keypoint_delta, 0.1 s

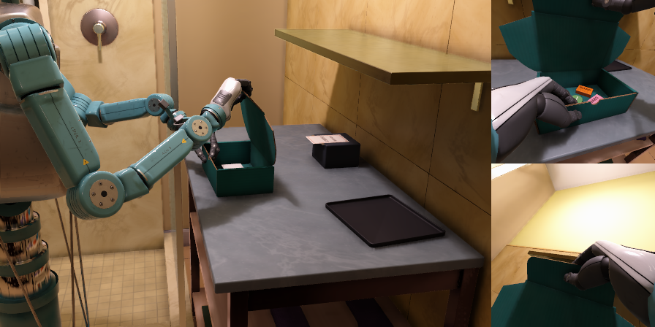R -2 281 1299, 45 25 85, 35 -93 9, 0, tips 17 44 123, 20 57 126, 5 53 125. L -106 473 1333, 20 71 -68, -96 0 -28, 0, tips 15 -43 123, 21 -55 124, 5 -56 125. Base. Camera 526, 0 34 94, 100 -1 0

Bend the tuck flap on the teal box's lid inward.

R501530501512477501506475500t498520491i500478491m500491496 L500501500500499501500499500t503479489i499514494m500508496 B500500500
